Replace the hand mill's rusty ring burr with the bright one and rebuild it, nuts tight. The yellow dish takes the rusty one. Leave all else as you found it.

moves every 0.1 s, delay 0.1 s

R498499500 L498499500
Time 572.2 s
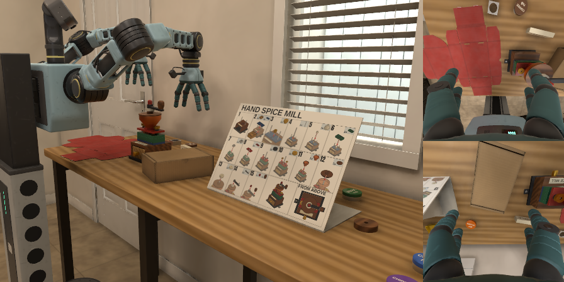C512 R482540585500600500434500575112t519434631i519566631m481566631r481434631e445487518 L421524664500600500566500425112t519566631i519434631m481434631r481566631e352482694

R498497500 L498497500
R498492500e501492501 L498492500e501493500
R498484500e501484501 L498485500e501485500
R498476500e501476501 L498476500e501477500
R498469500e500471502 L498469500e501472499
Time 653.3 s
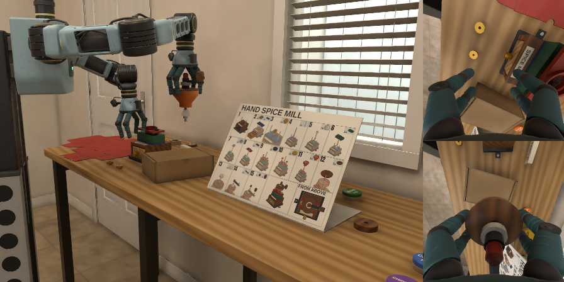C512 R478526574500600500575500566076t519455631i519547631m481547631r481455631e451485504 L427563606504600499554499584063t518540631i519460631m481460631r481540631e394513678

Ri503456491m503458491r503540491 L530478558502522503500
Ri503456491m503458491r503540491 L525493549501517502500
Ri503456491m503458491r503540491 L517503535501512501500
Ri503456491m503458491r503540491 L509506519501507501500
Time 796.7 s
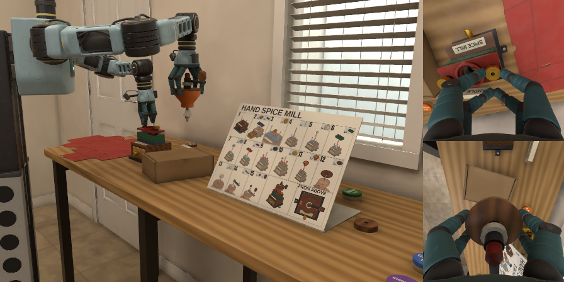C512 R480526573500600500575500567076t519455631i519547631m481547631r481455631e453486503 L435563637508600503459500591019t518516630i519481631m481495627r481507627e378509691

Ri507458491m507457491r503540491 L500500490500560500500
Ri507458491m507457491r503540491 L498499488500574499500e503492501
Ri507458491m507457491r503540491 L496499488500579499500e502491502
Ri507458491m507457491r503540491 L493499488500581499500e502493501
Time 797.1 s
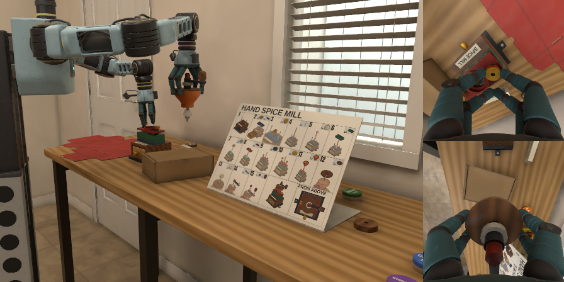C512 R480526573500600500575500567076t519455631i519547631m481547631r481455631e453486503 L435563634508600498520500598019t518516630i519482631m481495627r481507627e378507691

Ri507458491m507457491r503540491 L491499489500581500500e502494501
Ri507458491m507457491r503540491 L489499491500582500500e503494500
Ri507458491m507457491r503540491 L487500493500582500500e503494500
Ri507458491m507457491r503540491 L486500496500582500500e502494501
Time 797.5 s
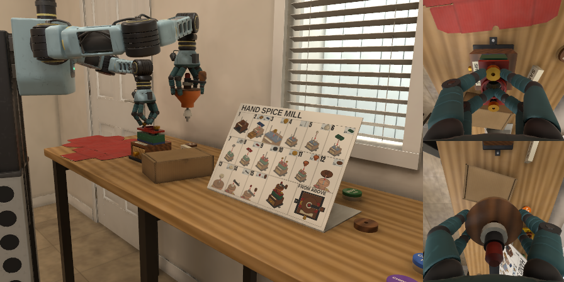C512 R480526573500600500575500567076t519455631i519547631m481547631r481455631e453486502 L433563631504600493589500546019t519517630i519482631m481495627r481507627e379505692

Ri507458491m507457491r503540491 L485499499500581500500e503493500
Ri507458491m507457491r503540491 L485499502500581500500
Ri507458491m507457491r503540491 L486499504500582500500
Ri507458491m507457491r503540491 L487500507500582500500
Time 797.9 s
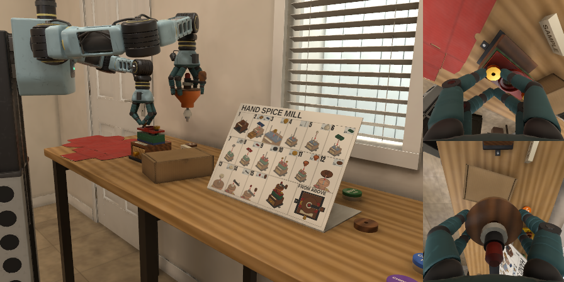C512 R480526573500600500575500567076t519455631i519547631m481547631r481455631e453486502 L429563631497600492592500460019t519517630i519482631m481495627r481507627e379503692

Ri507458491m507457491r503540491 L489500509500582500500
Ri507458491m507457491r503540491 L491499511500581500500
Ri507458491m507457491r503540491 L494499512501581500500
Ri507458491m507457491r503540491 L497499513501582500500
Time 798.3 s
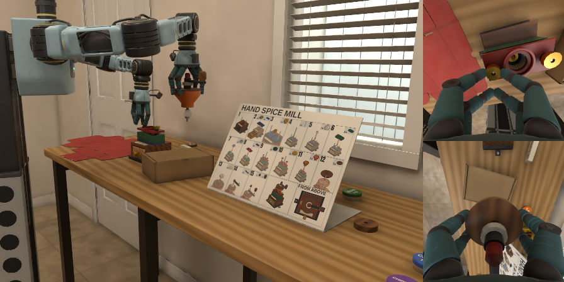C512 R480526573500600500575500567076t519455631i519547631m481547631r481455631e453486502 L427563634493600497526499403019t519517630i519482631m481495627r481507627e380501692

Ri507458491m507457491r503540491 L500499513501582500500
Ri507458491m507457491r503540491 L502499512501582500500e503491500
Ri507458491m507457491r503540491 L505499511501582500500e503491500
Ri507458491m507457491r503540491 L507499509501582500500e503491500
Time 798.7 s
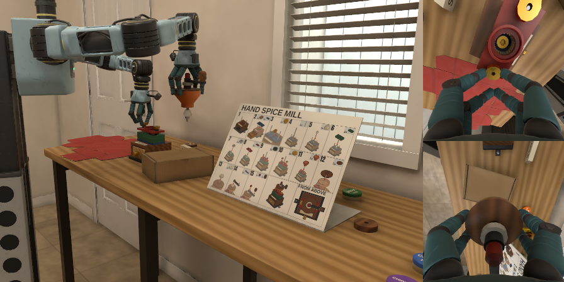C512 R480526573500600500575500567076t519455631i519547631m481547631r481455631e453486502 L427563638494600505441500419019t519517630i519482631m481495627r481507627e380499692

Ri507458491m507457491r503540491 L509499506501582500500e503492500
Ri507458491m507457491r503540491 L510499504501582500500e502494500
Ri507458491m507457491r503540491 L510499501500582500500e502492500
Ri507458491m507457491r503540491 L510499498500582500500
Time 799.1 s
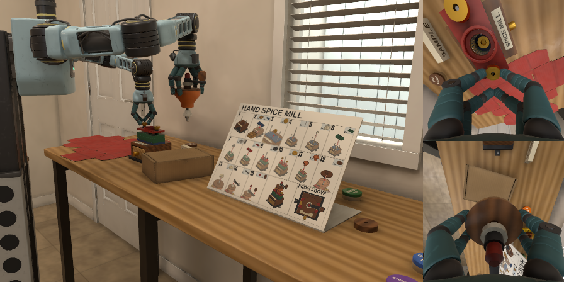C512 R480526573500600500575500567076t519455631i519547631m481547631r481455631e453486503 L431563639500600508400500496019t519516630i519482631m481495627r481507627e381497692

Ri507458491m507457491r503540491 L508499497500570500500
Ri507458491m507457491r503540491 L505499497500547500500
Ri507458491m507457491r503540491
Ri507458491m507457491r503540491
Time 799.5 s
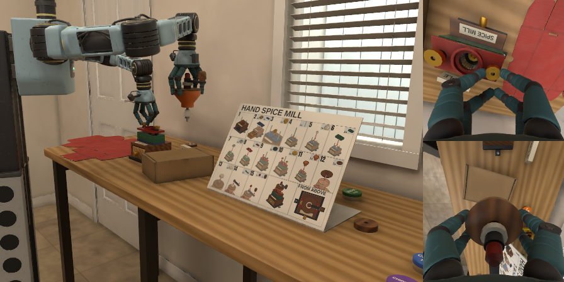C512 R480526573500600500575500567076t519455631i519547631m481547631r481455631e453486503 L434563639505600506421500562019t519516630i519482631m481495627r481507627e381495692

Ri507458491m507457491r503540491
Ri507458491m507457491r503540491
Ri507458491m507457491r503540491 Lt500490497i501516494m500506498r500494498
Ri507458491m507457491r503540491 L498499500500498500500t500496499i500506498m500502499r500498499
Ri507458491m507457491r503540491 L498499501500494500500t500501500i500499500m500499500r500501500
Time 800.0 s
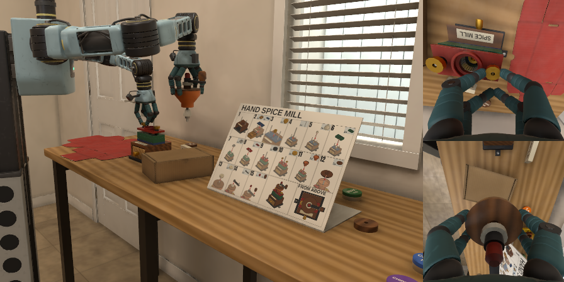C512 R480526573500600500575500567076t519455631i519547631m481547631r481455631e453486503 L434563639505600506424500565019t519517631i519481631m481495627r481507628e381495692

Ri507458491m507457491r503540491 L495500502500474500500t500503500i500497500m500497500r500503500
Ri507458491m507457491r503540491 L492500503500451500500t500505500i500495500m500495500r500505500
Ri507458491m507457491r503540491 L489500503500432500500
Ri507458491m507457491r503540491 L487499501500423500500
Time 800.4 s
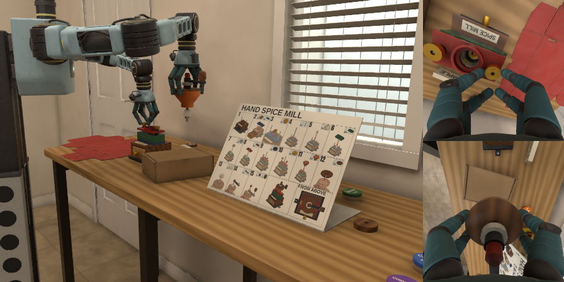C512 R480526573500600500575500567076t519455631i519547631m481547631r481455631e453486503 L432563639502600507404500529028t519521631i519477631m481491627r481511628e381496692

Ri507458491m507457491r503540491 L487499499500420500500t500500499i500498500
Ri507458491m507457491r503540491 L487499497501420500500t500501500i500501500m500493502r500505502
Ri507458491m507457491r503540491 L489500494500419500500m500491503r500507502e500506499
Ri507458491m507457491r503540491 L490500492500419500500m500490503r500508503e500505499
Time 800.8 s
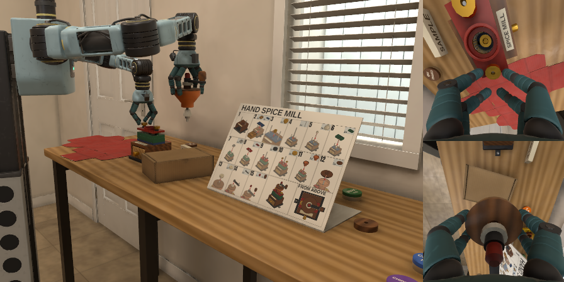C512 R480526573500600500575500567076t519455631i519547631m481547631r481455631e453486503 L428563639496600507417500445030t519522630i519476631m481486628r481515629e380499692

Ri507458491m507457491r503540491 L492499489500419500500m500492502r500507502e501504499
Ri507458491m507457491r503540491 L494499489500419500500
Ri507458491m507457491r503540491 L496499488500419500500
Ri507458491m507457491r503540491 L499499488500419500500
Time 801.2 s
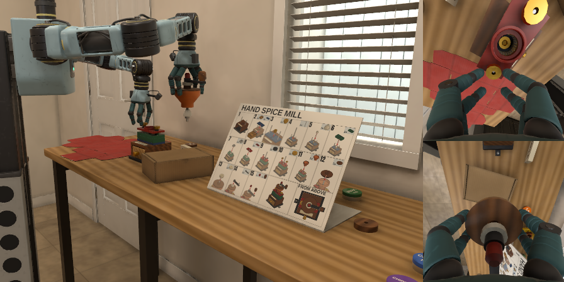C512 R480526573500600500575500567076t519455631i519547631m481547631r481455631e453486503 L426563635492600501490500400029t519522631i519477631m481479630r481522631e380500692

Ri507458491m507457491r503540491 L502499488500419500500m500498500r500501500
Ri507458491m507457491r503540491 L504499489500419500500
Ri507458491m507457491r503540491 L506500490499419500500
Ri507458491m507457491r503540491 L508499492499419500500e499505499
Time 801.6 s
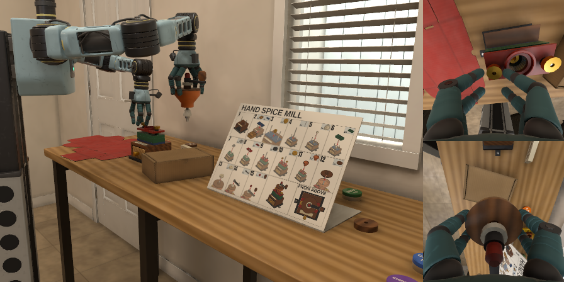C512 R480526573500600500575500567076t519455631i519547631m481547631r481455631e453486503 L428563632494600494571500430029t519522631i519477631m481477630r481523631e380503692

Ri507458491m507457491r503540491 L509499495499419500500e499504499
Ri507458491m507457491r503540491 L510499498500419500500e500503499
Ri507458491m507457491r503540491 L511500500500419500500
Ri507458491m507457491r503540491 L511500502500419500500
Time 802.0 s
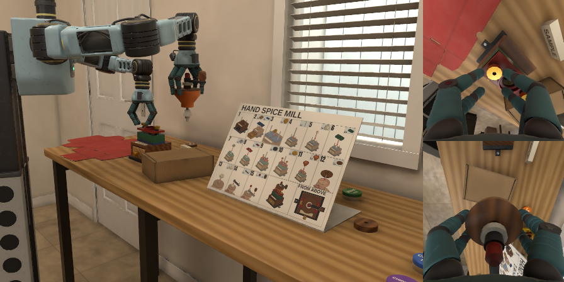C512 R480526573500600500575500567076t519455631i519547631m481547631r481455631e453486503 L431563631501600492599500511029t519522631i519477631m481477630r481523631e379504692

Ri507458491m507457491r503540491 L509499504500419500500
Ri507458491m507457491r503540491 L508499507500419500500
Ri507458491m507457491r503540491 L506499509500419500500
Ri507458491m507457491r503540491 L504499511500419499500e500504499
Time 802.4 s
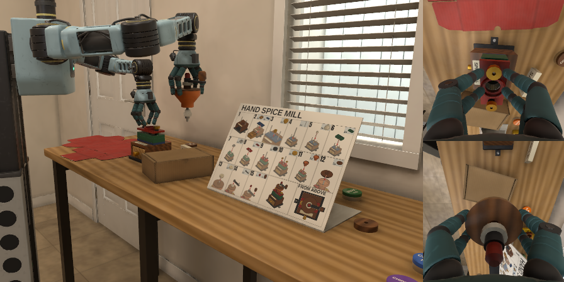C512 R480526573500600500575500567076t519455631i519547631m481547631r481455631e453486503 L435562633507600496554500584029t519522631i519477631m481477630r481523631e379506691

Ri507458491m507457491r503540491 L501499511500419499500
Ri507458491m507457491r503540491 L499499511500422499500
Ri507458491m507457491r503540491 L497499508500441500500
Ri507458491m507457491r503540491 L498500505500465500500
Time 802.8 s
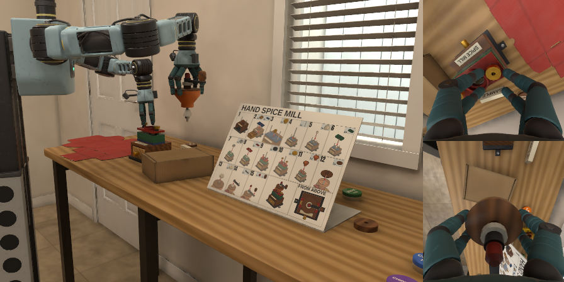C512 R480526573500600500575500567076t519455631i519547631m481547631r481455631e453486503 L435562636508600502474500597029t519522631i519477631m481477630r481523631e378508691

Ri507458491m507457491r503540491 L498500502
Ri507458491m507457491r503540491
Ri507458491m507457491r503540491
Ri507458491m507457491r503540491
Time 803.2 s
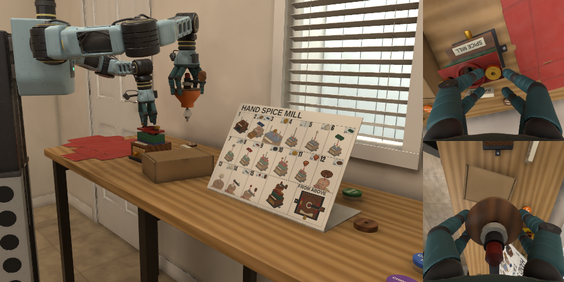C512 R480526573500600500575500567076t519455631i519547631m481547631r481455631e453486503 L435562637508600503462500592029t519522631i519477631m481477630r481523631e378508691

Ri507458491m507457491r503540491 L499499499500501500500t500496500i500504500m500503500r500496500
Ri507458491m507457491r503540491 L499499499500503500500
Ri507458491m507457491r503540491 L499500497500516500500t500496500i500504500r500496500
Ri507458491m507457491r503540491 L500500494500538500500t500501500i500504500m500503500r500496500
Ri507458491m507457491r503540491 L499500491500559500500i500499500m500503501
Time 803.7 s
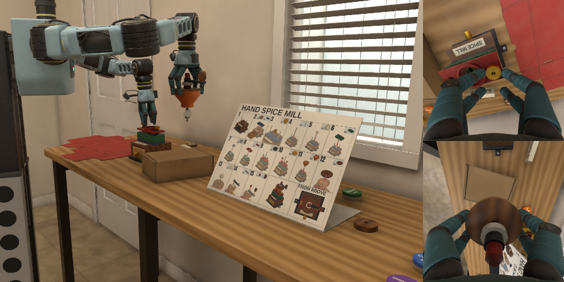C512 R480526573500600500575500567076t519455631i519547631m481547631r481455631e453486503 L435562636508600503470500595024t519520631i519480631m481479630r481519631e379508691

Ri507458491m507457491r503540491 L498499489500573500500i500499500m500503501
Ri507458491m507457491r503540491 L496499489500579500500m500504500e502490502
Ri507458491m507457491r503540491 L494499489500580499500t500496499i500508498m500505498r500494498
Ri507458491m507457491r503540491 L491499490500581499500t500490497i500516495m500512495r500487495
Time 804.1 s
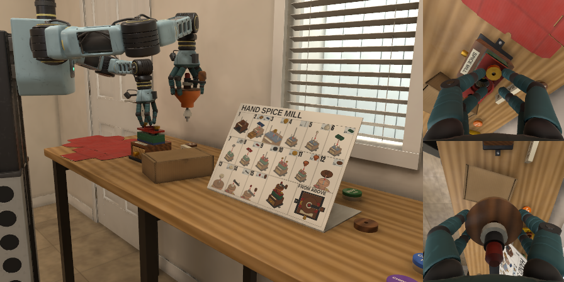C512 R480526573500600500575500567076t519455631i519547631m481547631r481455631e453486503 L435562633507600497545500590026t519521631i519479631m481483631r481517631e379506691

Ri507458491m507457491r503540491 L489500492500581500500t500496500i500504500m500501500r500500501
Ri507458491m507457491r503540491 L488500494500581500500t500498500i500504499m500502500r500499500
Ri507458491m507457491r503540491 L487499497500581500500t500493498i500510496m500506498r500495498
Ri507458491m507457491r503540491 L487499500500581500500t500488495i500518492m500515493r500486493
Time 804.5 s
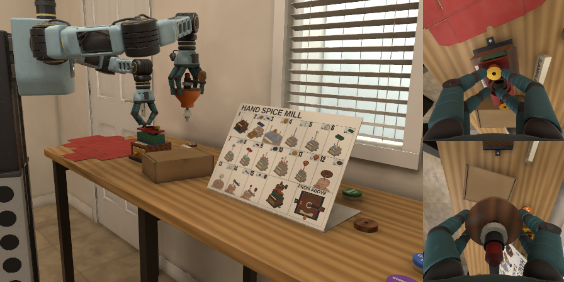C512 R480526573500600500575500567076t519455631i519547631m481547631r481455631e453486503 L432563631502600492597500522021t519519631i519482631m481487629r481512630e379504692

Ri507458491m507457491r503540491 L487499502500581500500m500514494
Ri507458491m507457491r503540491 L488499505500581500500t500487496i500519493m500511496r500489496
Ri507458491m507457491r503540491 L489499507500581500500r500491496e503492500
Ri507458491m507457491r503540491 L491499509500582500500e503492500
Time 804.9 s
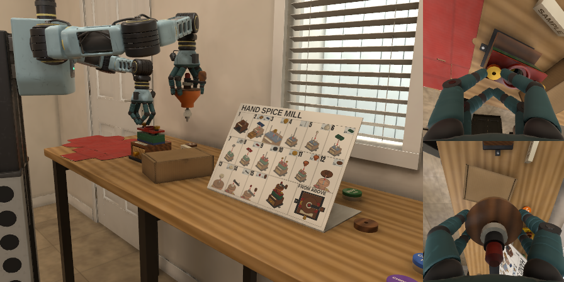C512 R480526573500600500575500567076t519455631i519547631m481547631r481455631e453486503 L428563631495600493579500438019t519518630i519483630m481494627r481506627e379503692

Ri507458491m507457491r503540491 L493499510500582500500e503492500
Ri507458491m507457491r503540491 L495499511500581500500e503492500
Ri507458491m507457491r503540491 L498499511500581500500
Ri507458491m507457491r503540491 L500499511501581500500
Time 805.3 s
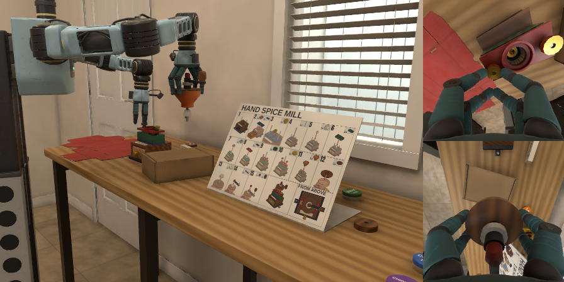C512 R480526573500600500575500567076t519455631i519547631m481547631r481455631e453486502 L426563635492600499502500400018t519518631i519483631m481494628r481506627e380500692

Ri507458491m507457491r503540491 L503499510501581500500t499490496i500517493m500507496r500492496
Ri507458491m507457491r503540491 L505499509500581500500m500507497r500493497
Ri507458491m507457491r503540491 L507499507500581500500i500516493m500506497r500494497
Ri507458491m507457491r503540491 L509499505500582500500i500517493m500507497r500493497
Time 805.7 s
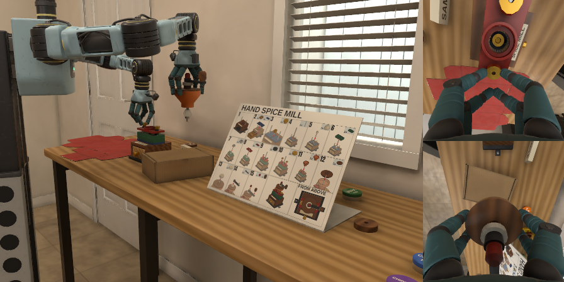C512 R480526573500600500575500567076t519455631i519547631m481547631r481455631e453486502 L428563638495600506423500436019t519517630i519483631m481494628r481506628e381498692

Ri507458491m507457491r503540491 L510499503500582500500t500489496i500520491m500509495r500491495
Ri507458491m507457491r503540491 L510499501500582500500e502492500
Ri507458491m507457491r503540491 L510499498500581500500r500490495e502492500
Ri507458491m507457491r503540491 L508499496500570499500e502491500
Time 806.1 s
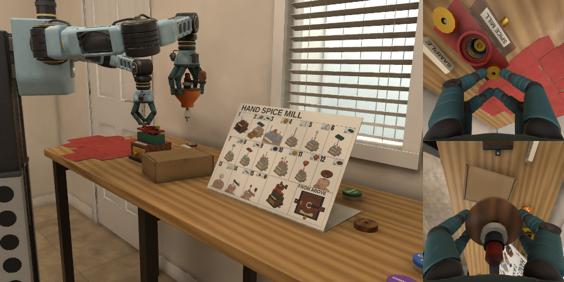C512 R480526573500600500575500567076t519455631i519547631m481547631r481455631e453486502 L432563639501600508402500519018t519517630i519483631m481494628r481506627e381496692

Ri507458491m507457491r503540491 L504499497500547499500e501494500
Ri507458491m508457491r503540491 Le500499500
Ri507458491m508457491r503540491
Ri507458491m508457491r503540491
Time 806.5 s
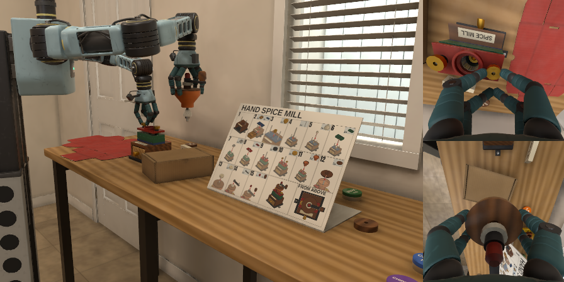C512 R480526573500600500575500567076t519455631i519547631m481547631r481455631e453486502 L434563638506600506424501565018t519517630i519483631m481494628r481506627e381495692

Ri508458491m508457491r503540491
Ri508458491m508457491r503540491
Ri508458491m508457491r503540491 Lt500492498i500514495m500506497r500493497
Ri508458491m508457491r503540491 L498499500500498500500t500498499i500504499m500502499r500498499
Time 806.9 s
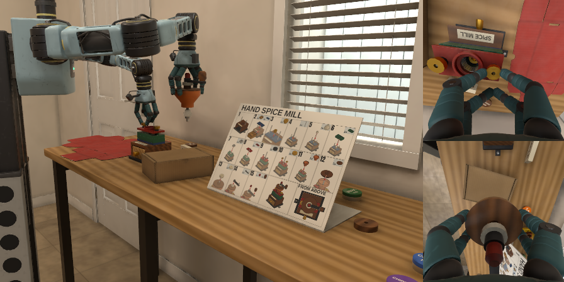C512 R480526573500600500575500567076t519455631i519547631m481547631r481455631e453486502 L434563638506600506425501566018t519517630i519483631m481494628r481506627e381495692

Ri508458491m508457491r503540491 L497499501500490500500t500501500i500499500m500499500r500501500
Ri508458491m508457491r503540491 L494499503500469500500t500503500i500497500m500497500r500503500
Ri508458491m508457491r503540491 L491499504500447500500t500505500i500495500m500493501r500507501
Ri508458491m508457491r503540491 L489499503500430500500t500506500i500495499m500488502r500512502
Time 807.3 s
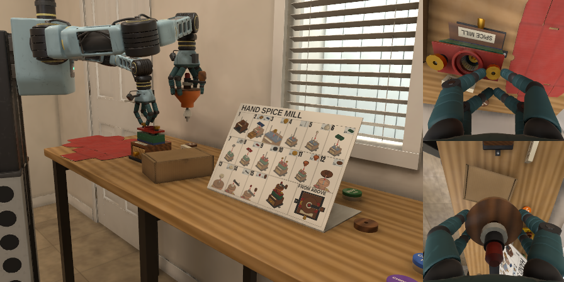C512 R480526573500600500575500567076t519455631i519547631m481547631r481455631e453486503 L433563639505600507414501552024t519519630i519480631m481492628r481508628e381496692

Ri508458491m508457491r503540491 L488500501500423500500t500503500m500488502r500512502
Ri508458491m508457491r503540491 L487500498500420500500i500499499m500490502r500510502e501505499
Ri508458491m508457491r503540491 L487500496500419500500i500501500e501503499
Ri508458491m508457491r503540491 L488499493500419500500m500496501r500504501e500506499
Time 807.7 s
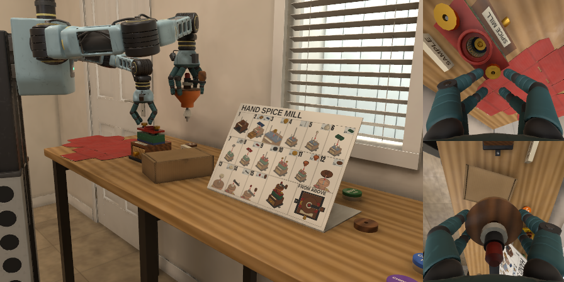C512 R480526573500600500575500567076t519455631i519547631m481547631r481455631e453486503 L429563639498600508404500472031t519524631i519476630m481480630r481520630e381498692

Ri508458491m508457491r503540491 L490499491500419500500e500506499
Ri508458491m508457491r503540491 L492499490500419500500
Ri508458491m508457491r503540491 L495500489500419500500
Ri508458491m508457491r503540491 L497500488499419500500
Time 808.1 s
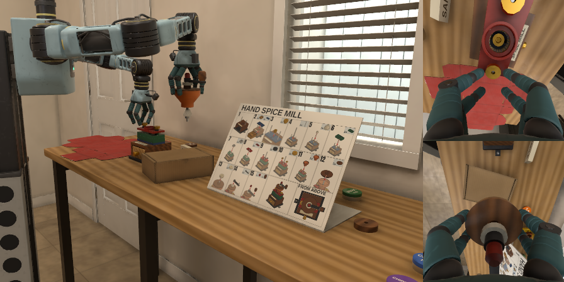C512 R480526573500600500575500567076t519455631i519547631m481547631r481455631e453486503 L427562637493600503462500408030t519523631i519477631m481478631r481522631e380500692

Ri508458491m508457491r503540491 L500500488499419500500
Ri508458491m508457491r503540491 L502499488500419500500
Ri508458491m508457491r503540491 L504499489500419500500
Ri508458491m508457491r503540491 L506499491500419500500e500504499
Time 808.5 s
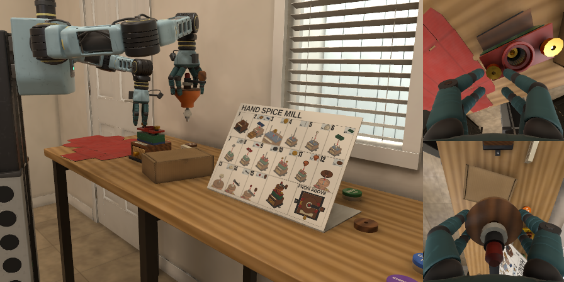C512 R480526573500600500575500567076t519455631i519547631m481547631r481455631e453486503 L427563633493600496548500412030t519523631i519477631m481478631r481522631e380503692

Ri508458491m508457491r503540491 L508500493500419500500e501502499
Ri508458491m508457491r503540491 L510500495500418500500e501503499
Ri508458491m508457491r503540491 L511499498500418500500
Ri508458491m508457491r503540491 L511499500499419500500
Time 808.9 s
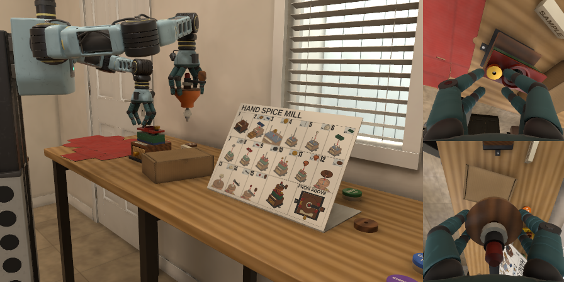C512 R480526573500600500575500567076t519455631i519547631m481547631r481455631e453486503 L430563631499600492598500482030t519523631i519477631m481478631r481522631e380504692

Ri508458491m508457491r503540491 L510499503499419499500
Ri508458491m508457491r503540491 L509500505500419500500
Ri508458491m508457491r503540491 L507499508500419500500
Ri508458491m508457491r503540491 L505500509500419500500
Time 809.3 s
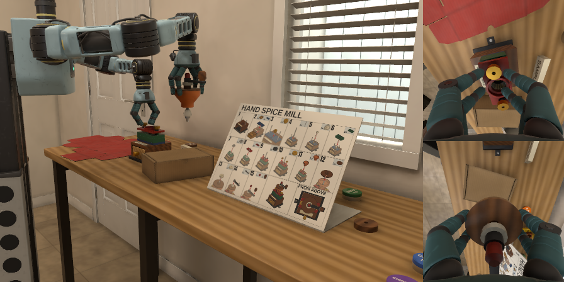C512 R480526573500600500575500567076t519455631i519547631m481547631r481455631e453486503 L434563632505600494576500565030t519523631i519477631m481477631r481522631e379506691

Ri508458491m508457491r503540491 L503499511500419500500e500503499
Ri508458491m508457491r503540491 L501500511500419500500
Ri508458491m508457491r503540491 L499499511500424499500
Ri508458491m508457491r503540491 L498499508500446499500
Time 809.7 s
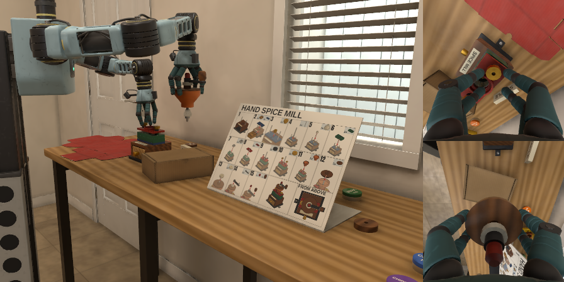C512 R480526573500600500575500567076t519455631i519547631m481547631r481455631e453486503 L435563635508600500498500600030t519523631i519477631m481477631r481522631e379507691

Ri508458491m508457491r503540491 L498499504500470499500
Ri508458491m508457491r503540491 L498500501500488500500
Ri508458491m508457491r503540491 L498500500
Ri508458491m508457491r503540491
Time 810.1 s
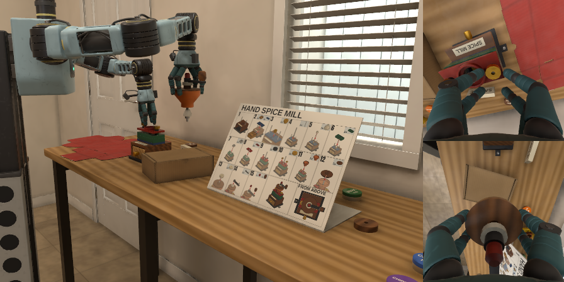C512 R480526573500600500575500567076t519455631i519547631m481547631r481455631e453486503 L435563637508600503462500593030t519523631i519477631m481477631r481522631e378508691

Ri508458491m508457491r503540491
Ri508458491m508457491r503540491
Ri508458491m508457491r503540491 L499499499500502500500t500496500i500504500m500504500r500496500
Ri508458491m508457491r503540491 L499499499500504500500
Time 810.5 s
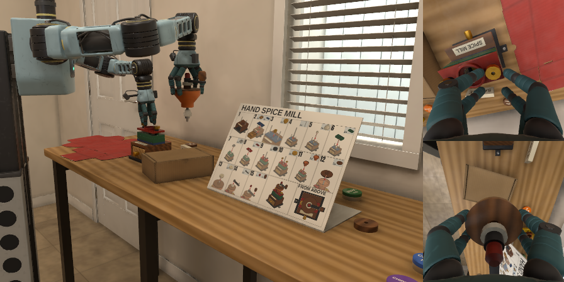C512 R480526573500600500575500567076t519455631i519547631m481547631r481455631e453486503 L435563637508600503462500592030t519523631i519477631m481478631r481522631e378508691

Ri508458491m508457491r503540491 L500500497500520500500i500504500
Ri508458491m508457491r503540491 L500500493500542500500t500496500i500504500m500504500r500496500
Ri508458491m508457491r503540491 L499500490500563500500i500499500
Ri508458491m508457491r503540491 L497499489500574500500t500499500i500504499m500503499r500497499
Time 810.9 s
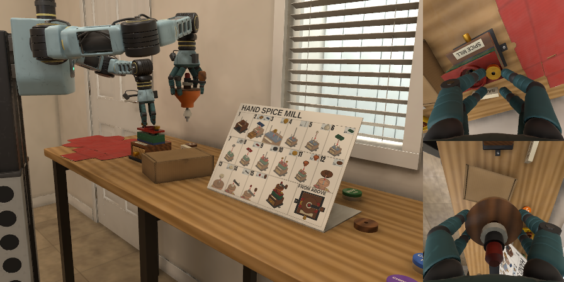C512 R480526573500600500575500567076t519455631i519547631m481547631r481455631e453486503 L435563636508600501487500599022t519519631i519481631m481482631r481518631e379508691

Ri508458491m508457491r503540491 L496499489500579499500t500494498i500511496m500510496r500490496
Ri508458491m508457491r503540491 L493499489500581499500t500490496i500519493m500516493r500484493e503493500
Ri508458491m508457491r503540491 L492499490500581499500t500488496i500519493m500515494r500485494e503491501
Ri508458491m508457491r503540491 L489499492500581500500t500488496i500519493m500512496r500488496
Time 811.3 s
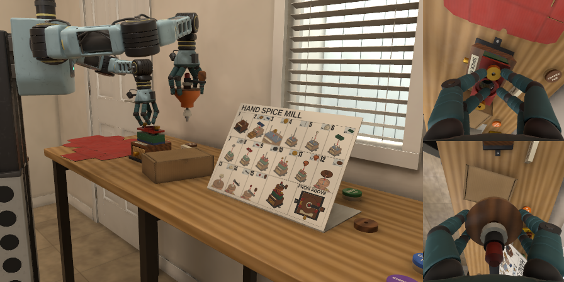C512 R479526573500600500575500567076t519455631i519547631m481547631r481455631e453486503 L434563632506600494566500575019t519518630i519483630m481492627r481507627e379506692

Ri508458491m508457491r503540491 L488499495500581500500t500487496
Ri508458491m508457491r503540491 L487499497500581500500m500507497r500493497
Ri508458491m508457491r503540491 L487499499500581500500
Ri508458491m508457491r503540491 L487499502500581500500
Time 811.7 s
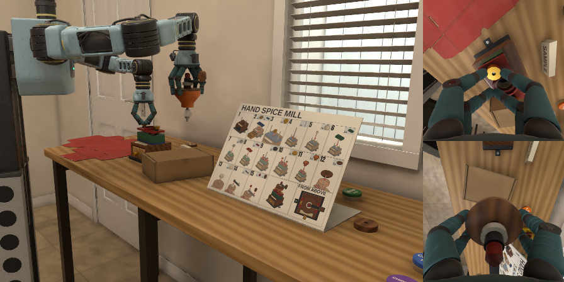C512 R480526573500600500575500567076t519455631i519547631m481547631r481455631e453486503 L431563631500600492600500496019t519518631i519483631m481494627r481506627e379504692

Ri508458491m508457491r503540491 L487499505500582500500
Ri508458491m508457491r503540491 L489499507500582500500
Ri508458491m508457491r503540491 L490499509500582500500e503492500
Ri508458491m508457491r503540491 L493499510500581500500e503492500
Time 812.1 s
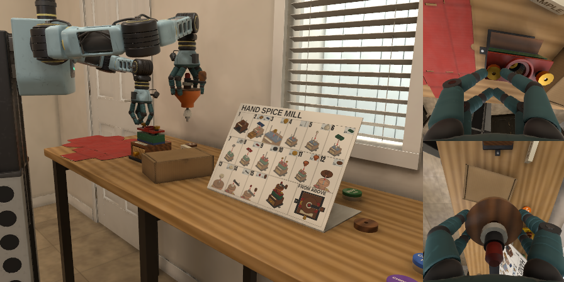C512 R480526573500600500575500567076t519455631i519547631m481547631r481455631e453486502 L427563632493600495559500419019t519518631i519483631m481494627r481506627e380502692

Ri508458491m508457491r503540491 L495499511500581500500e503491500
Ri508458491m508457491r503540491 L498499511500581500500e503492500
Ri508458491m508457491r503540491 L500499511500581500500
Ri508458491m508457491r503540491 L503499510500581500500
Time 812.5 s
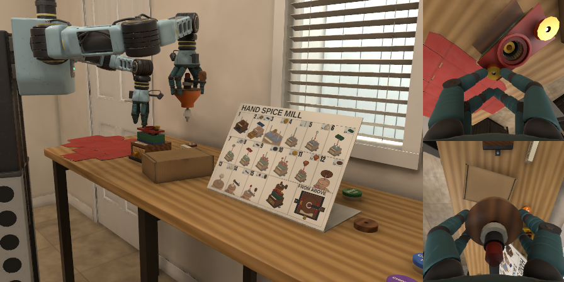C512 R480526573500600500575500567076t519455631i519547631m481547631r481455631e453486502 L427563636492600502475500403019t519517631i519483631m481494627r481506627e380499692

Ri508458491m508457491r503540491 L505500509501581499500
Ri508458491m508457491r503540491 L507499508501581499500
Ri508458491m508457491r503540491 L509499505500582499500
Ri508458491m508457491r503540491 L510499503500582500500
